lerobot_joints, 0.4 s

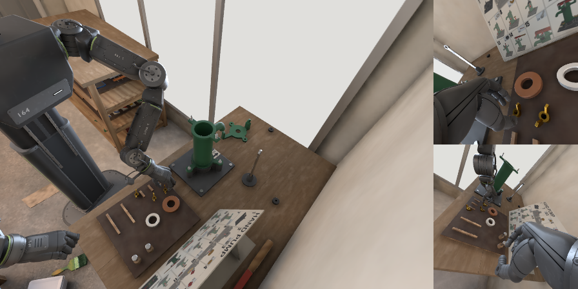R joints 103 79 -124 116 96 -35 -21, 442 -282 204, 0 0 -100, 64 77 0, 10, tips 14 23 91, 14 55 92, 6 37 62, -8 34 56, -18 33 50. L joints 77 15 -121 92 35 -72 123, 506 51 51, 0 0 -100, -94 -35 0, 28, tips 12 -19 105, 20 -59 105, 5 -60 105, -8 -34 55, -18 -33 50. Torso joints 801. Base. Camera 828 -252 839, -22 60 -77, 90 43 7
{"right_j1.pos": 103.3, "right_j2.pos": 79.1, "right_j3.pos": -123.9, "right_j4.pos": 116.2, "right_j5.pos": 96.4, "right_j6.pos": -34.7, "right_j7.pos": -21.5, "right_grip.pos": 12, "right_thumb_x.pos": 14.2, "right_thumb_y.pos": 23.4, "right_thumb_z.pos": 91.0, "right_index_x.pos": 14.4, "right_index_y.pos": 55.4, "right_index_z.pos": 92.1, "right_middle_x.pos": 5.6, "right_middle_y.pos": 36.6, "right_middle_z.pos": 62.0, "right_ring_x.pos": -8.4, "right_ring_y.pos": 33.8, "right_ring_z.pos": 55.6, "right_little_x.pos": -18.0, "right_little_y.pos": 32.7, "right_little_z.pos": 49.9, "left_j1.pos": 76.5, "left_j2.pos": 14.9, "left_j3.pos": -121.4, "left_j4.pos": 91.6, "left_j5.pos": 35.5, "left_j6.pos": -72.4, "left_j7.pos": 123.2, "left_grip.pos": 34, "left_thumb_x.pos": 12.4, "left_thumb_y.pos": -19.2, "left_thumb_z.pos": 104.6, "left_index_x.pos": 20.2, "left_index_y.pos": -59.1, "left_index_z.pos": 105.4, "left_middle_x.pos": 5.1, "left_middle_y.pos": -59.8, "left_middle_z.pos": 105.4, "left_ring_x.pos": -8.4, "left_ring_y.pos": -33.6, "left_ring_z.pos": 55.5, "left_little_x.pos": -18.2, "left_little_y.pos": -32.9, "left_little_z.pos": 50.3, "t1.pos": 801.1, "forward.pos": 0.0, "left.pos": 0.0, "turn_left.pos": 0.0}

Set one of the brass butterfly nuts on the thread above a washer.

{"right_j1.pos": 103.3, "right_j2.pos": 79.1, "right_j3.pos": -123.9, "right_j4.pos": 116.2, "right_j5.pos": 96.4, "right_j6.pos": -34.7, "right_j7.pos": -21.5, "right_grip.pos": 12, "right_thumb_x.pos": 14.1, "right_thumb_y.pos": 23.6, "right_thumb_z.pos": 90.9, "right_index_x.pos": 14.3, "right_index_y.pos": 55.3, "right_index_z.pos": 92.0, "right_middle_x.pos": 5.6, "right_middle_y.pos": 36.9, "right_middle_z.pos": 61.6, "right_ring_x.pos": -8.4, "right_ring_y.pos": 33.8, "right_ring_z.pos": 55.7, "right_little_x.pos": -17.8, "right_little_y.pos": 32.7, "right_little_z.pos": 49.9, "left_j1.pos": 73.1, "left_j2.pos": 13.4, "left_j3.pos": -122.0, "left_j4.pos": 86.9, "left_j5.pos": 33.7, "left_j6.pos": -70.2, "left_j7.pos": 122.6, "left_grip.pos": 35, "left_thumb_x.pos": 12.5, "left_thumb_y.pos": -18.8, "left_thumb_z.pos": 104.8, "left_index_x.pos": 20.0, "left_index_y.pos": -58.4, "left_index_z.pos": 105.3, "left_middle_x.pos": 5.2, "left_middle_y.pos": -59.7, "left_middle_z.pos": 105.8, "left_ring_x.pos": -8.4, "left_ring_y.pos": -33.6, "left_ring_z.pos": 55.1, "left_little_x.pos": -17.6, "left_little_y.pos": -32.9, "left_little_z.pos": 50.1, "t1.pos": 801.1, "forward.pos": 0.0, "left.pos": 0.1, "turn_left.pos": 0.0}
